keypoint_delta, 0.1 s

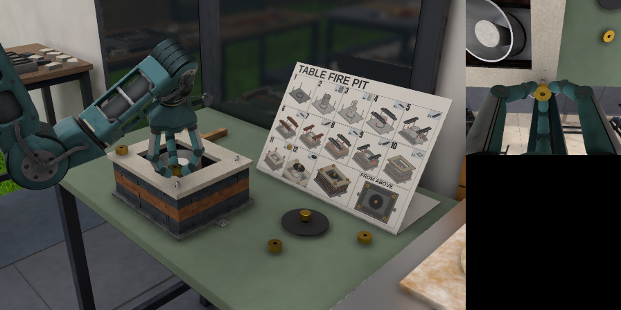R -122 445 862, 0 100 0, 27 0 -96, 23, tips 0 -20 151, 16 10 151, -17 10 151. Base. Camera 603, -1 44 90, 100 2 0

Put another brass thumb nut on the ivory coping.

R502510502504500486496500515t500517491i479488487m520487487 B500500500
